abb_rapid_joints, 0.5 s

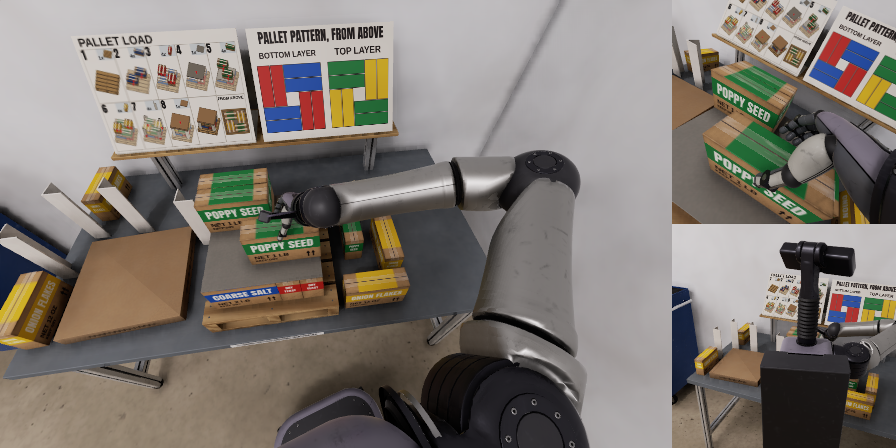R joints 106 54 64 122 -133 -50 111, 509 -58 305, 11 45 -89, 97 -24 0, 62, tips 13 1 105, 18 76 106, 3 76 106, -10 76 102. Torso joints 783. Base. Head -23 53. Camera 119 -31 788, 56 -23 -80, -39 -92 0
MoveAbsJ [106.4,53.8,63.5,122.4,-133.0,-49.5,111.5], vmax, fine, tool0;
g_MoveTo 62.0;
Set_thumb [12.8,1.1,104.6];
Set_index [18.5,75.7,105.7];
Set_middle [2.8,75.5,105.5];
Set_ring [-10.2,75.9,101.9];
Set_torso [782.7];
Set_base [0.0,0.0,0.0];
Set_head [-22.9,52.8];

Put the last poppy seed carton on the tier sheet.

MoveAbsJ [116.6,61.7,56.4,112.1,-103.2,-32.9,49.7], vmax, fine, tool0;
g_MoveTo 75.0;
Set_thumb [12.8,-4.9,104.6];
Set_index [17.4,83.5,105.7];
Set_middle [2.7,82.5,105.5];
Set_ring [-10.2,82.9,101.9];
Set_base [0.0,-0.1,0.0];
